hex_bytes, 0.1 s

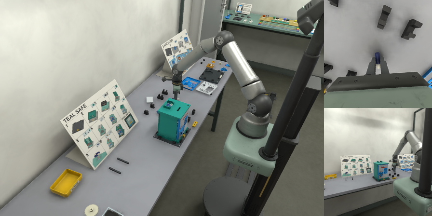R 123 964 1367, 0 100 0, 3 0 100, 12. Camera 989, 2 61 79, 100 -3 0

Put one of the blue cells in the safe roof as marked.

80A7B772D7FF8017BBFFF
